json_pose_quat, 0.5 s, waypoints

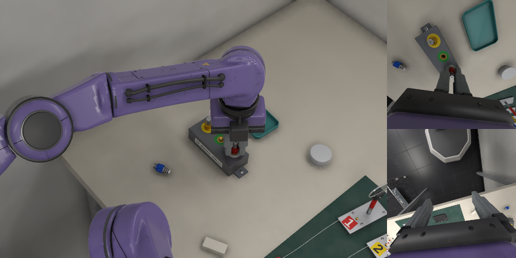R 357 -34 198, 0 0 -100, 0 100 0, 94. L 701 203 52, 5 -1 -100, 85 -52 5, 15. Camera 220 -324 1021, 36 49 -79, 84 -55 4
{"right": {"position": [0.357, -0.034, 0.198], "rotation": [0.000, 0.000, -1.000, 0.000], "gripper": 0.094}, "left": {"position": [0.701, 0.203, 0.052], "rotation": [0.015, 0.871, 0.491, 0.020], "gripper": 0.015}}

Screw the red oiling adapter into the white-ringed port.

{"left": {"position": [0.702, 0.203, 0.051], "rotation": [0.001, 0.996, -0.085, 0.024], "gripper": 0.010}}
